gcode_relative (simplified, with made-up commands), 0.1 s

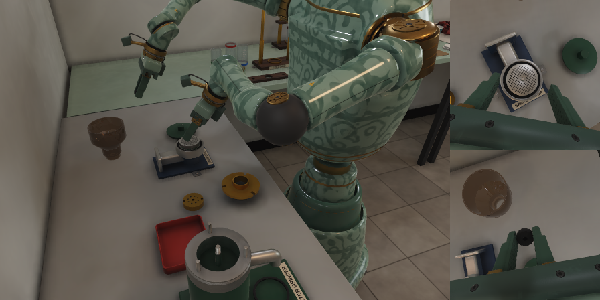R 595 -232 173, 47 1 -88, 1 -100 -1, 24. L 464 -44 119, 41 -30 -86, -59 -81 0, 76. Base. Camera 614 769 604, -24 -79 -56, -96 29 -1

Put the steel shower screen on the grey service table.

T1 G91 G1 X0.0 Y0.0 Z0.0 A0.0 B0.0 C0.0 S18.5
T2 G91 G1 X1.8 Y-1.4 Z-3.3
